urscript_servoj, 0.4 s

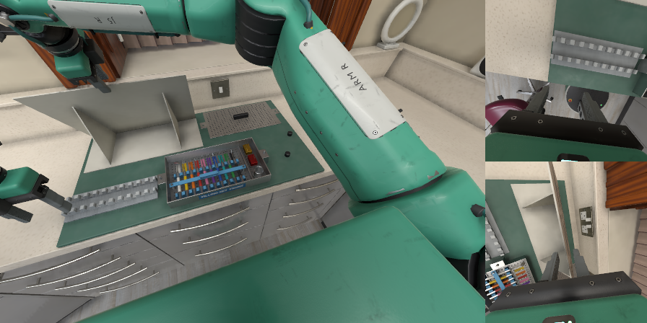R joints 114 -9 -95 63 -93 83 -17, 669 184 290, 51 0 -86, 86 0 51, 29. L joints 128 74 -121 130 -80 88 52, 420 351 134, 0 0 -100, 0 -100 0, 68. Torso joints 624. Base. Camera 128 -21 510, 60 -20 -77, -31 -95 0
servoj([1.9982, -0.1652, -1.6658, 1.0993, -1.6307, 1.4504, -0.3004]) # right
rq_move(188) # right
servoj([2.2333, 1.2953, -2.1185, 2.2663, -1.3886, 1.5351, 0.9158]) # left
rq_move(98) # left
set_torso([0.624])
set_base([0.000, 0.000, 0.0000])

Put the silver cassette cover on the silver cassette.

servoj([2.0556, -0.0264, -1.6083, 1.2466, -1.5583, 1.5300, -0.3008]) # right
servoj([2.2325, 1.2912, -2.1182, 2.2648, -1.3878, 1.5340, 0.9175]) # left
